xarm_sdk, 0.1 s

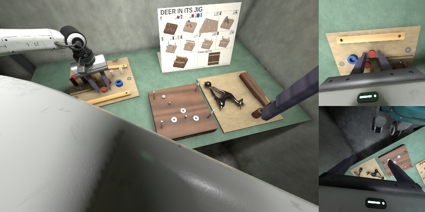R 323 -185 319, 0 0 -100, 0 100 0, 128. L 380 458 33, 0 0 -100, -74 67 0, 44. Base. Head 25 59. Camera 131 29 535, 46 22 -86, 42 -91 0
right.set_servo_cartesian([323.4, -184.7, 319.4, 180.0, 0.0, 180.0])
right.set_gripper_position(850)
left.set_servo_cartesian([379.6, 458.3, 32.7, -179.9, -0.1, -132.1])
left.set_gripper_position(290)
base.move(0.0, 0.0, 0.0)
head.move(25.0, 59.2)

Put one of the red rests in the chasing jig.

left.set_servo_cartesian([379.5, 458.6, 27.7, -179.8, 0.0, -132.0])
base.move(0.0, 0.1, 0.0)
